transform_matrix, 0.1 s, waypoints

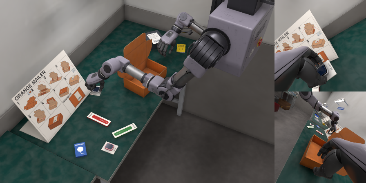R 432 -201 923, 4 17 -98, 22 96 17, 36, tips 15 21 124, 23 72 125, 5 72 125, -13 72 121, -34 73 109. L 610 265 897, 1 0 -100, -94 -35 -1, 33, tips 15 -21 124, 22 -68 125, 5 -69 125, -12 -41 57, -27 -39 53. Base. Camera -282 1145 2112, 40 -58 -71, -82 -57 0
right matrix: -0.974 0.224 0.037 0.432 0.227 0.959 0.169 -0.201 0.003 0.173 -0.985 0.923; gripper: 0.036; thumb: 0.015 0.021 0.124; index: 0.023 0.072 0.125; middle: 0.005 0.072 0.125; ring: -0.013 0.072 0.121; little: -0.034 0.073 0.109
left matrix: 0.347 -0.938 0.009 0.610 -0.938 -0.347 0.002 0.265 0.001 -0.009 -1.000 0.897; gripper: 0.033; thumb: 0.015 -0.021 0.124; index: 0.022 -0.068 0.125; middle: 0.005 -0.069 0.125; ring: -0.012 -0.041 0.057; little: -0.027 -0.039 0.053
base: 0.000 0.000 0.000

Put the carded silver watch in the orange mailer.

right matrix: -0.974 0.224 0.037 0.432 0.227 0.959 0.169 -0.201 0.002 0.173 -0.985 0.923; thumb: 0.015 0.020 0.124; index: 0.023 0.071 0.126; middle: 0.005 0.071 0.125
left matrix: 0.347 -0.938 0.004 0.610 -0.938 -0.347 0.001 0.265 0.000 -0.004 -1.000 0.900; gripper: 0.018; thumb: 0.016 -0.039 0.120; index: 0.021 -0.060 0.123; middle: 0.005 -0.059 0.122; ring: -0.011 -0.041 0.057; little: -0.027 -0.040 0.051
base: 0.000 0.000 -0.001
